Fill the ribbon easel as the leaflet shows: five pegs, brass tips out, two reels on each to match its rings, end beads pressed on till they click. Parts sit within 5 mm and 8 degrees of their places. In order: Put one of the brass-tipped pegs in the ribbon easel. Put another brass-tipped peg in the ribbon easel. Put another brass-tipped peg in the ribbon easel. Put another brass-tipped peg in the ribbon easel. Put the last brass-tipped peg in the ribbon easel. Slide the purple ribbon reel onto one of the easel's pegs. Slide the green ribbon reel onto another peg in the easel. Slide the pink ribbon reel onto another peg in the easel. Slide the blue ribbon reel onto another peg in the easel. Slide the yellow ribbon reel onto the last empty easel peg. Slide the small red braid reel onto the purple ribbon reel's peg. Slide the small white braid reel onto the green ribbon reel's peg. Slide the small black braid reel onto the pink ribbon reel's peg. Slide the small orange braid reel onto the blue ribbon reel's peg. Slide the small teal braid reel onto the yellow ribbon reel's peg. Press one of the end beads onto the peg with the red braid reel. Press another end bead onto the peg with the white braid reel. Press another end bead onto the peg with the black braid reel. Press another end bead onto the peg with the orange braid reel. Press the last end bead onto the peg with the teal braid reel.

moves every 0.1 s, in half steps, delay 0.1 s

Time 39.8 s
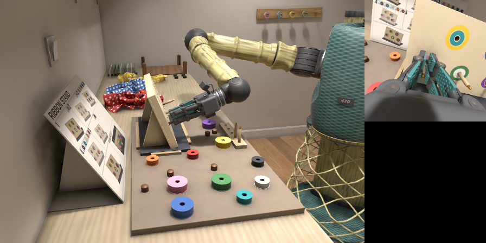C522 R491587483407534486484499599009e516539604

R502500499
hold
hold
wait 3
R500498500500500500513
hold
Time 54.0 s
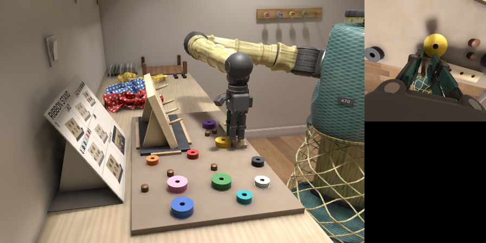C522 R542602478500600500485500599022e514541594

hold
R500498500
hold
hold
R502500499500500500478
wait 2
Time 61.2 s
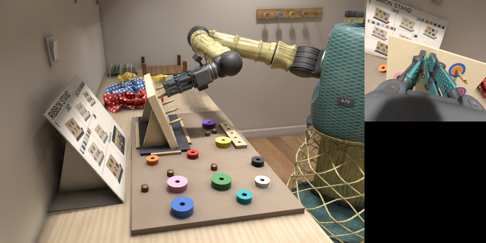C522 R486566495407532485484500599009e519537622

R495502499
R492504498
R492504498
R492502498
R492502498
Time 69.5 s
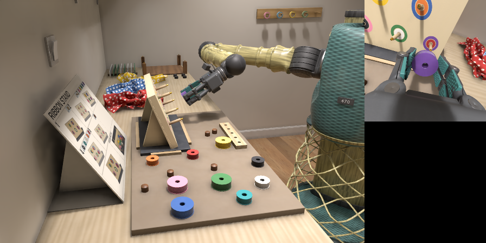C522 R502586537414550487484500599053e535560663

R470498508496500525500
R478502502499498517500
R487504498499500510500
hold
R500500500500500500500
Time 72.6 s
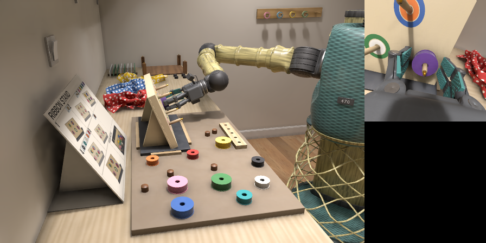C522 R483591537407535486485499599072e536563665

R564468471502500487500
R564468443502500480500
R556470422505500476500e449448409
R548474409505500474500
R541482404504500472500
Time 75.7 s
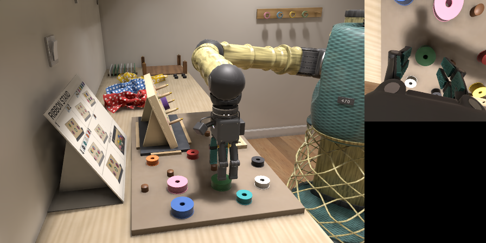C522 R523599419500600500484500599072e524544538

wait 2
R496514500500502500500
R493530500
R496540500
R500540500e497520499
R503532501e497522502
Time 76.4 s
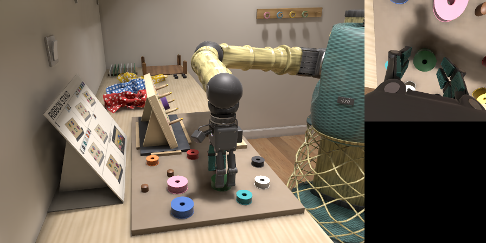C522 R522605419500600500485500599072e524546538

R500522500
R500508500
hold
hold
R500500500
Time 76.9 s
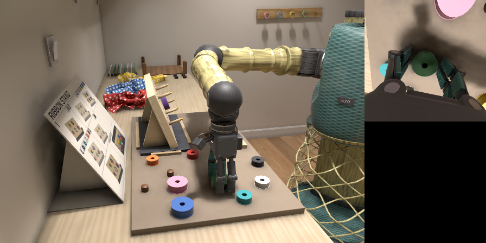C522 R522609419500600500485500599072e524549538

R500500500500500500460
R500500500500500500460
R502498499500500500460
R500500500500500500460
R501498502501500502490
R500486504501500502490
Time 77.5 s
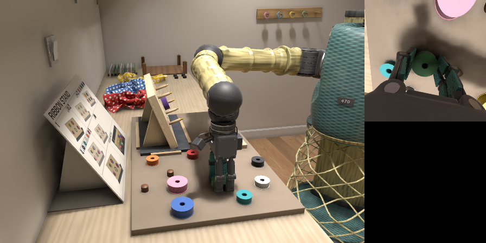C522 R522609419500600500485500599053e524549538

R500472512499500505490
R495460535496500514500e487474538
R492456561496500521500e480468565
R487460584496500528500e476464586
R485464597496500533500e478464597
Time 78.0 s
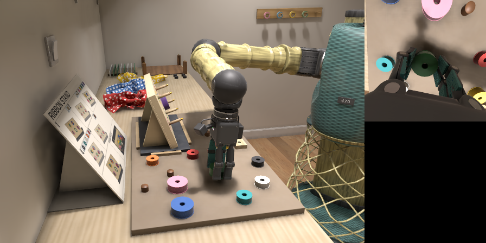C522 R521602426490599498485500599053e521543547

R485468600497500534500e482466599
R485472600496500537500e486474594
R485478597496500537500
R486480594496500537500
R484480595496500537500e495490586
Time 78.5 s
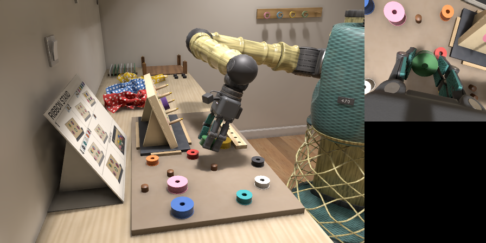C522 R516594455455589492485501599053e516534578

R483482594496500537500e497498585
R482484595496500537500e500500586
R482484595496500537500e502506585
R481486597495502538500e504514589
R478486597495502538500e506520592
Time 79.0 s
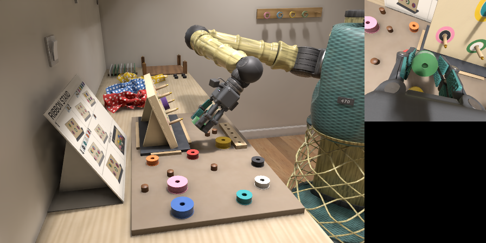C522 R512589481428568488484500599053e516536603

R474488601495500538500
R471488601496500537500
R470490590496502533500
R468494575496502525500
R470500548499502517500
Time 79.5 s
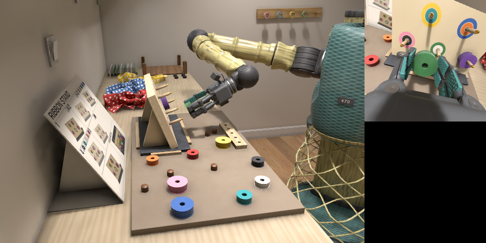C522 R505586505411543485484500599053e519542625

R476504526500500512500
R487504510500500507500
hold
hold
hold
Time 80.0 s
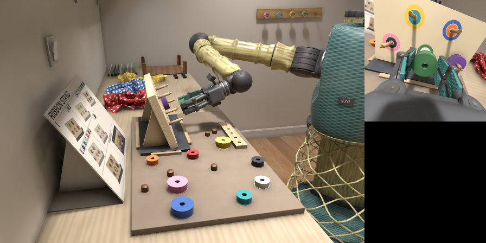C522 R500587512407534485484500599053e522546634

R495500496
R488500495
R484504496
R482506497
R476508495
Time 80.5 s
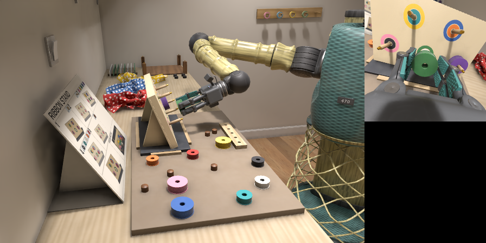C522 R497588511407534486485500599053e522546634

R471510494
R466512494
R466512494e499510503
R470510497e500510500
R477508497e500506500
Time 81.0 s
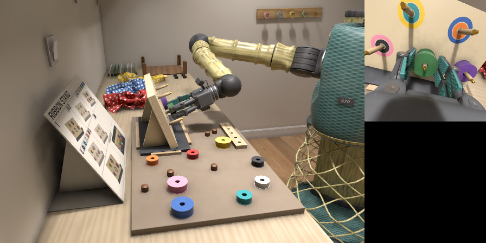C522 R488591510407534486485500599053e521548634

R485504498500500500500e500504500
R489502497
hold
R499500498
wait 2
R500500500500500500519
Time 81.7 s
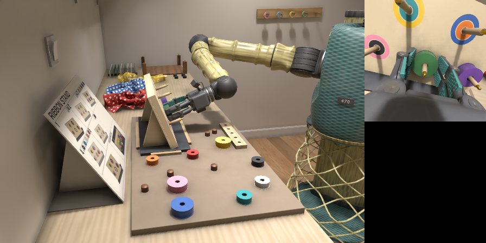C522 R485592509407534486485500599053e521548634

hold
hold
hold
R510496501
R525490504
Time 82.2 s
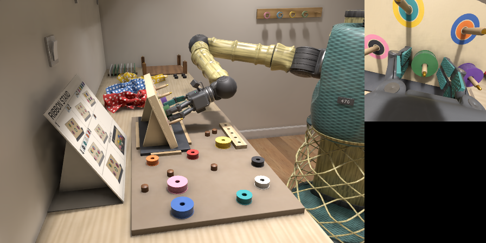C522 R485592510407534486485500599072e521548634

R546482499501500495500
R565476487502500487500
R571478463504500479500
R565486436504500472500
R552492416507500468500e481456402
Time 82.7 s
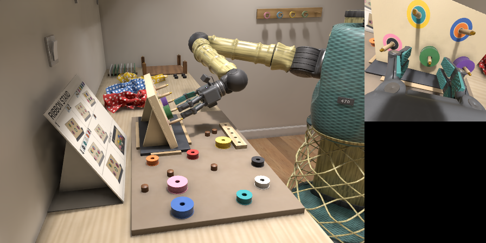C522 R499587505412545486484500599072e519541625

R539496405507502465500e482464392
R527500400505502465500
R517502399505500465500
R509502402505498465500
R503502403505498465500
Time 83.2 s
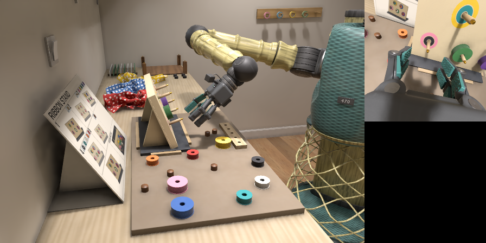C522 R507587479430571490485499599072e516533597

R496504403504500463500e499498412
R491508403505500465500e500504414
R487510403505498465500e504506412
R483510405505498465500e506510413
R479512406505500465500e509516406
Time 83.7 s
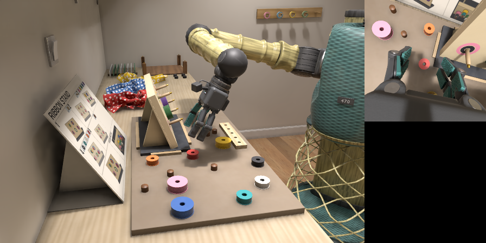C522 R506589455455589494485499599072e517532578

R473514404504500467500e513522400
R467516405503500470500e517526399
R467518408503500470500e524528395
R466522415503500473500e527534393
R468524426503500477500e531536403
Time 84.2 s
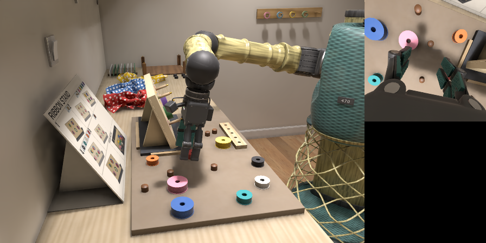C522 R498593427488599499485499599072e523540543

R473524446501500483500
R481524467499500491500
R490518487501500497500
R495508499500500500500
hold
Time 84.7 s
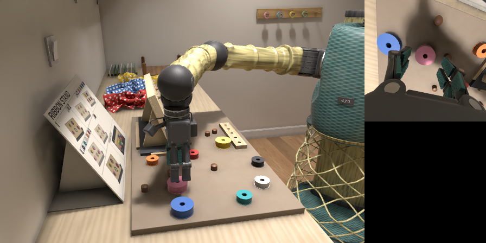C522 R493598417500600500485500599072e528545531

hold
hold
R496514498
R496530498
R496540498
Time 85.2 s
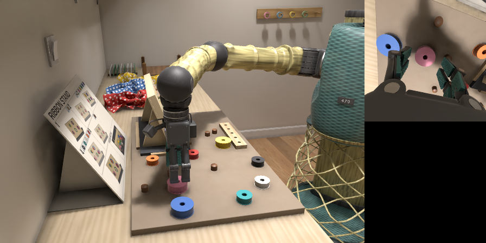C522 R492600416500600500485500599072e528546531

R499540498e497526502
R500530500e497522502
R501520502
R501510502
hold
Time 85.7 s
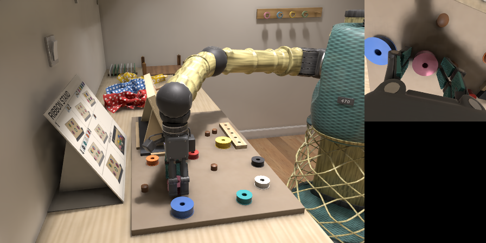C522 R492609416500600500485500599072e527550531

hold
hold
R502498499500500500460
R502498499500500500460
R502498499500500500460
R500500500500500500460
